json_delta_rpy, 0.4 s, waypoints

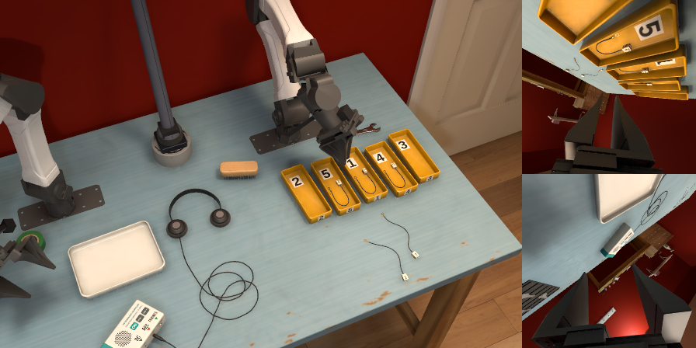R 316 -369 115, 61 55 -57, -23 81 53, 75. L 268 341 108, 60 42 -68, -66 74 -12, 21. Camera 1048 -201 1189, -58 25 -77, 39 92 0

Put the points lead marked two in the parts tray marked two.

{"left": {"position": {"x": 6.1, "y": -6.4, "z": -32.4}, "rotation": {"roll": 10.9, "pitch": 9.4, "yaw": -19.4}}}
